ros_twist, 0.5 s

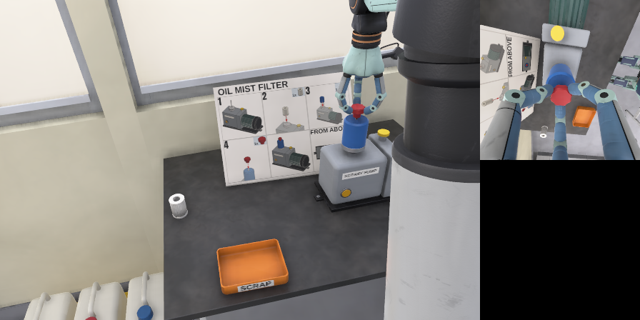R 528 -121 1015, 0 0 -100, -89 46 0, 28, tips 0 -21 146, 21 11 146, -19 12 145. Base. Camera -129 333 1408, 80 -18 -57, -28 -96 -8

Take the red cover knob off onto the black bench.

twist: {linear: {x: -0.002, y: 0.000, z: 0.017}, angular: {x: -0.01, y: 0.00, z: 0.02}}
gripper: {position: 0.014}
thumb: {thumb_x: 0.000, thumb_y: 0.000, thumb_z: 0.000}
index: {index_x: 0.000, index_y: 0.000, index_z: 0.000}
middle: {middle_x: 0.000, middle_y: 0.000, middle_z: 0.000}
cmd_vel: {linear: {x: 0.000, y: 0.000}, angular: {z: 0.000}}
